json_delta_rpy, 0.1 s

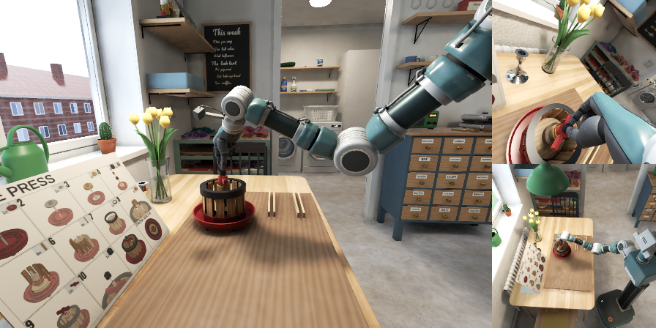R 461 -621 949, 2 0 -100, 11 -99 0, 0, tips 15 38 124, 16 56 125, 6 44 74, -10 40 67, -21 39 60. Base. Camera 595 98 1136, -28 -93 -24, -96 29 -1

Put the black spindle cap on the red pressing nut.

{"arm": {"position": {"x": 0.1, "y": -0.3, "z": -0.9}}}
